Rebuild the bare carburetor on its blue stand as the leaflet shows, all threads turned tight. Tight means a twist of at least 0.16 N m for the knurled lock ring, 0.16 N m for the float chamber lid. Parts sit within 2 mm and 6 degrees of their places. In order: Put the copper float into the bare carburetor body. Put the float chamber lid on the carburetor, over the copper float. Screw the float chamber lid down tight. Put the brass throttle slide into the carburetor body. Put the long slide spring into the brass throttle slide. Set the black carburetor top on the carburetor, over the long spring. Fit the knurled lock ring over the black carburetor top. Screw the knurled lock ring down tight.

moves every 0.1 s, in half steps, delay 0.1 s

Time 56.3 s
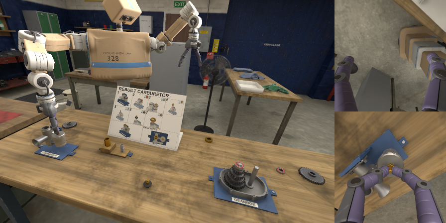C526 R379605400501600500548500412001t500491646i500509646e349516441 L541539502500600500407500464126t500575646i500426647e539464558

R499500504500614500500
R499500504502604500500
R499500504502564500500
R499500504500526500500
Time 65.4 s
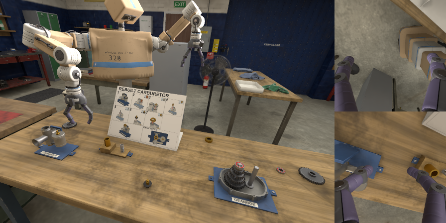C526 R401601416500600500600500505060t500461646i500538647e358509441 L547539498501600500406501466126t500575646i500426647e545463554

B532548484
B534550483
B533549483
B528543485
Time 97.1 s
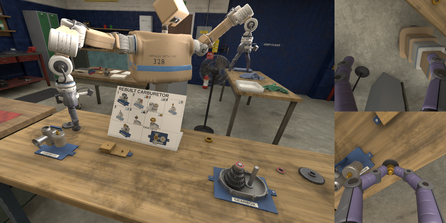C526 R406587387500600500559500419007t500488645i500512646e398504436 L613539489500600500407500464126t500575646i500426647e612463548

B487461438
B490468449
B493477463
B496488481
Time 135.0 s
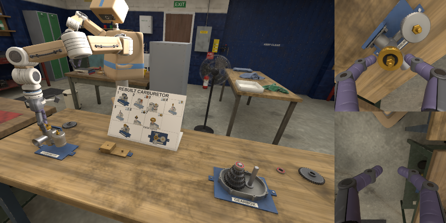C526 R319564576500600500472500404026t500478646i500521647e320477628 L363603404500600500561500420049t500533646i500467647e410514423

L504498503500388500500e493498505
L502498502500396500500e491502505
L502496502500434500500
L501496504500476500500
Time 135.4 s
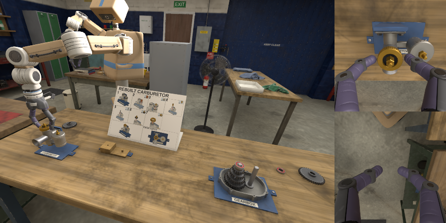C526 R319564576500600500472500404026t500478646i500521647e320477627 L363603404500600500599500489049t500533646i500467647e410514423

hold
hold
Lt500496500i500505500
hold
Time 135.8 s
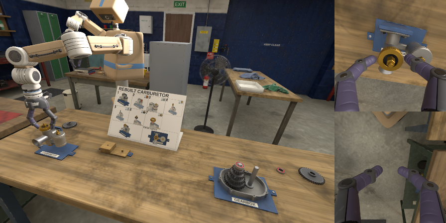C526 R319564576500600500472500404026t500478646i500521647e320477628 L363603405500600500600500499049t500533646i500467647e410514423

Lt500496500i500505500
Lt500496500i500505500
Lt500500501i500501500
Lt500494499i500510498
Lt500488496i500519494
Lt500483494i500525491
L504496503500508500500t500484495
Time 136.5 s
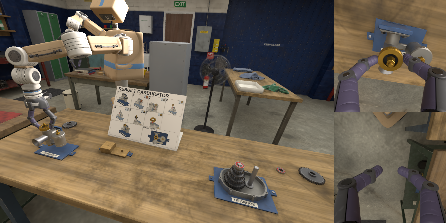C526 R319564576500600500472500404026t500478646i500521647e320477628 L363603405500600500600500499039t500529646i500473647e410514423

L504496503500548500500t500483495i500525491
L502496502500592502500i500525492
L502496502500616502500e493480503
L502496502500622500500
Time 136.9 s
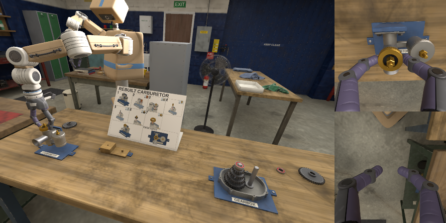C526 R319564576500600500472500404026t500478646i500521647e320477628 L363603405500600500594500466038t500528645i500474646e410513423

L502496502500618500500
L502496502500620500500
L501496504500620500500e491500503
L499496504500620502500
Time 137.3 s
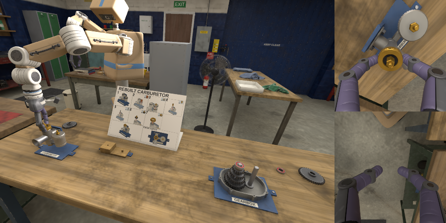C526 R319564576500600500472500404026t500478646i500521647e320477628 L363603404500600501532501405038t500528645i500473646e409509424

L501496504500622502500e493502505
L501496504498622500500e493506503
L501496504500620500500
L501496504500618500500e491502505
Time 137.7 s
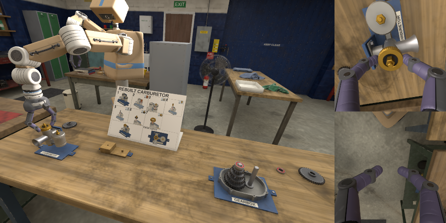C526 R319564575500600500472500404026t500478646i500521647e320477627 L363603404500600500446500416037t500528645i500474646e409509424

L501496504500620500500e494506501
L501496504500620500500
L501496504500620500500e494506501
L501496506500622500500
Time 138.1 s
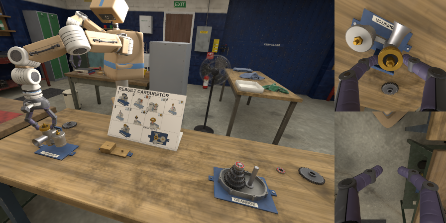C526 R319564575500600500472500404026t500478646i500521647e320477627 L363603404500600500401500488037t500528645i500474646e409509424

L501496504500620500500e494502501
L503496505500622500500
L503496505500620500500e496500501
L503496505500612500500
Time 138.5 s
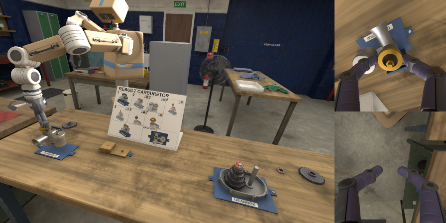C526 R319564575500600500472500404026t500478646i500521647e320477627 L363603404500600500429500570037t500528645i500473647e408509424

L503496505500572500500
hold
L503496505500504500500t500486496i500523492
Lt500484495i500525491
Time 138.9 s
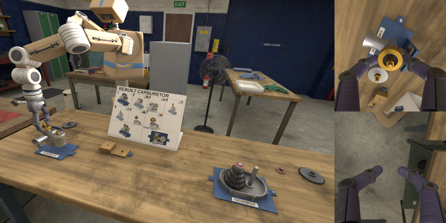C526 R319564576500600500472500404026t500478646i500521647e320477628 L363603404500600500475501597037t500527645i500473647e408508424

Lt500488497i500519494
Lt500496499i500507498
L503496505500496500500t500501500i500499500
L503496505500494500500t500503500i500497500
L504496503500488500500t500505500i500496500
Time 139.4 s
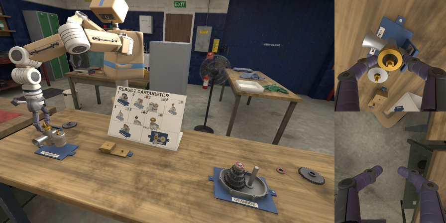C526 R319564576500600500472500404026t500478646i500521647e320477628 L363603404500600500474500597041t500529646i500471647e409508424

L504496503500466500500
L502498502500442500500t500502500
L502498502500416500500i500498500
L502496502500396500500
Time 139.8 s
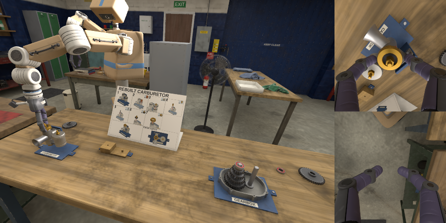C526 R319564576500600500472500404026t500478646i500521647e320477627 L363603404500600500445500584048t500533646i500468647e409509424

L501496504500388500500t500501501
L502496502500386500500
L504498503500386500500t500501500
L504498503500384500500e496508501
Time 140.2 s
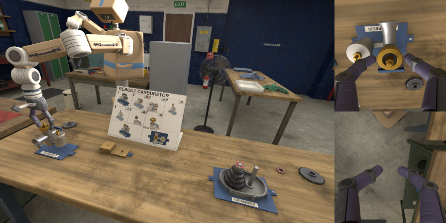C526 R319564576500600500472500404026t500478646i500521647e320477627 L363603404500600501401500515050t500534646i500467647e409513423

L501496504500386500500
L501496504500384500500e493500503
L504496503500386500500
L501496504500386500500e493502503
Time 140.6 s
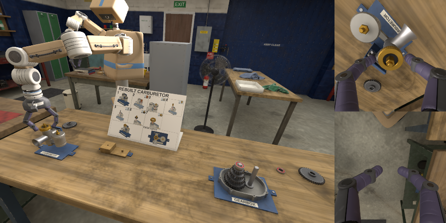C526 R319564576500600500472500404026t500478646i500521647e320477628 L363603404500600501424500436050t500534646i500467647e410514423

L501498504500386498500e491500505
L502496502500388500500
L504496503500388500500e496502501
L502494502500384500500e491496505
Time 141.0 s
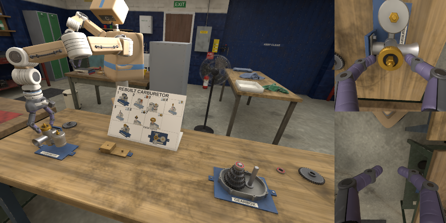C526 R319564576500600500472500404026t500478646i500521647e321478628 L363603404499600501497500400050t500534646i500467647e410515423

L501498504500386500500
L503500505500386500500e496502501
L504496503500386500500
L502496502500388500500e491500505
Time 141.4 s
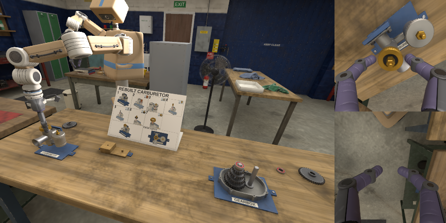C526 R319564576500600500472500404026t500478646i500521647e320477627 L363603404499600500574500433050t500534646i500467647e411514423

L502498502500386500500e489496504
L501496504500384500500
L503496505500386500500e494504501
L504496503500392500500
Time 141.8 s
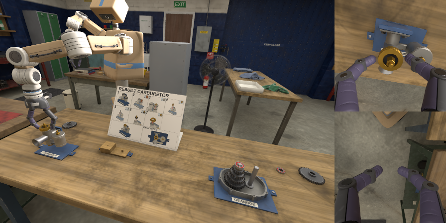C526 R319564576500600500472500404026t500478646i500521647e320477627 L363603405500600500599500511050t500534646i500467647e410514423

L502496502500434500500e489500502
L502498502500474500500
L501496504
hold
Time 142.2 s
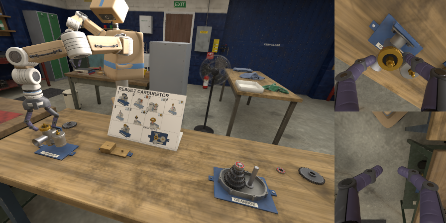C526 R319564576500600500472500404026t500478646i500521647e320477627 L363603404500600500587500550050t500534646i500467647e410514423

hold
Lt500495500i500505500
hold
Li500505500
Lt500495500i500505500
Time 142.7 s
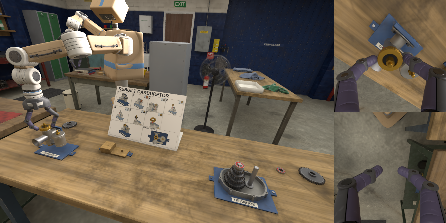C526 R319564576500600500472500404026t500478646i500521647e320477627 L363603404500600500587500550042t500530646i500471647e410514423

Li500501500
Li500506499
Lt500489497i500518495
Lt500482494i500530489
L502498502500508500500t500479492i500533486
L504496503500546500500t500477492i500533486
L504496503500588500500
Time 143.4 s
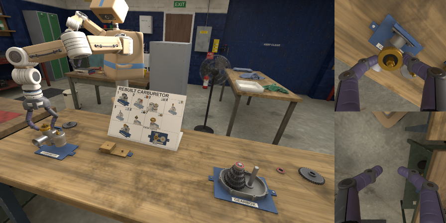C526 R319564576500600500472500404026t500478646i500521647e320477627 L363603404500600500590500544037t500527646i500474646e410514423

L504496503500608500500
L502496502500612500500
L502496502500614500500e489482504
L502496502500614500500
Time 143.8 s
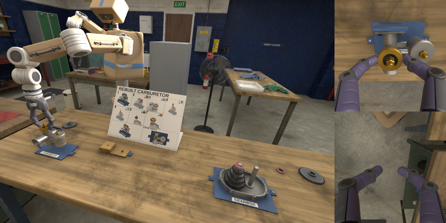C526 R319564576500600500472500404026t500478646i500521647e320477628 L363603404500600500594500467037t500527646i500474646e410512423

L502496502500612500500e491494503
L501496504500612500500
L501496504500612502500e498508502
L501496504500612502500
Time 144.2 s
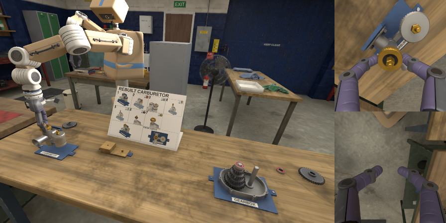C526 R319564576500600500472500404026t500478646i500521647e320477627 L363603404500600500539500408037t500527646i500474646e409509424

L501496504500614500500e494502501
L501496504500612500500
L501496504500612500500e491508505
L501496504500614500500
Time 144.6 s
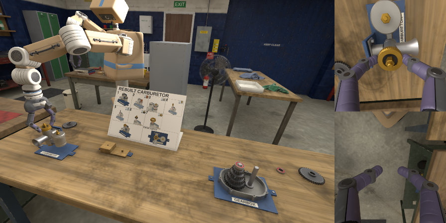C526 R319564575500600500472500404026t500478646i500521647e320477628 L363603404500600501459500409037t500527646i500474646e409509424

L501496504500614500500e491504503
L501496506500614500500
L501496504500612500500e491502503
L501496506500610500500e494506501
